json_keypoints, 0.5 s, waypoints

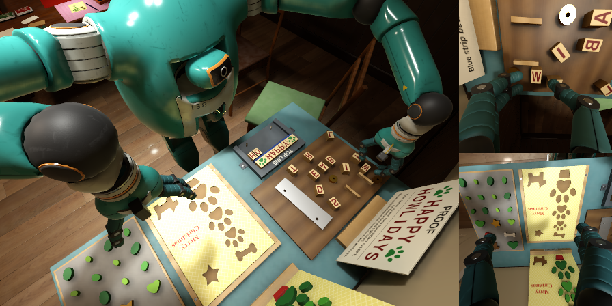R 372 -289 265, 0 0 -100, 0 100 0, 126, tips 0 -75 146, 12 74 147, -12 74 147. L 566 289 67, 0 0 -100, -100 -1 0, 40, tips 0 29 146, 12 -28 147, -12 -28 147. Base. Camera 557 -248 664, -43 32 -85, 63 78 -3
{"right": {"points": [371.5, -289.3, 385.1, 371.4, -362.2, 265.0, 371.7, -216.1, 265.2], "thumb": [0.0, -74.9, 145.6], "index": [11.5, 73.6, 146.7], "middle": [-11.5, 73.6, 146.7]}, "left": {"points": [566.4, 289.2, 187.3, 536.2, 288.7, 67.3, 596.3, 289.1, 67.2], "thumb": [0.0, 29.1, 145.9], "index": [11.5, -28.2, 146.9], "middle": [-11.5, -28.0, 146.6]}, "base": [0.0, 0.0, 0.000]}

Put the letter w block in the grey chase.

{"left": {"points": [566.1, 288.8, 182.1, 536.5, 287.3, 62.1, 596.2, 290.1, 62.2], "thumb": [0.0, 29.2, 145.8], "index": [11.5, -27.8, 147.0], "middle": [-11.5, -27.9, 146.7]}, "base": [-0.2, 0.1, 0.000]}
